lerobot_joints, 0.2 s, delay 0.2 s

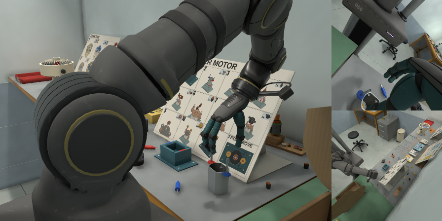R joints 17 52 39 78 -8 90 -140, 438 93 126, 0 0 -100, -94 34 0, 56, tips 13 5 105, 18 73 105, 3 73 105. Torso joints 572. Base. Camera -93 -287 411, 65 70 -30, 73 -68 -1
{"j1.pos": 17.2, "j2.pos": 51.9, "j3.pos": 39.1, "j4.pos": 78.0, "j5.pos": -8.2, "j6.pos": 89.6, "j7.pos": -139.8, "grip.pos": 69, "thumb_x.pos": 12.7, "thumb_y.pos": 5.0, "thumb_z.pos": 104.7, "index_x.pos": 17.7, "index_y.pos": 73.3, "index_z.pos": 105.4, "middle_x.pos": 3.5, "middle_y.pos": 73.5, "middle_z.pos": 105.4, "t1.pos": 572.2, "forward.pos": 0.0, "left.pos": 0.0, "turn_left.pos": 0.0}

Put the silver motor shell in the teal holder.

{"j1.pos": 15.5, "j2.pos": 54.1, "j3.pos": 38.8, "j4.pos": 75.9, "j5.pos": -9.4, "j6.pos": 89.9, "j7.pos": -140.6, "grip.pos": 69, "thumb_x.pos": 12.8, "thumb_y.pos": 4.7, "thumb_z.pos": 104.7, "index_x.pos": 17.7, "index_y.pos": 73.3, "index_z.pos": 105.4, "middle_x.pos": 3.4, "middle_y.pos": 73.9, "middle_z.pos": 105.4, "t1.pos": 572.2, "forward.pos": 0.0, "left.pos": 0.0, "turn_left.pos": 0.0}
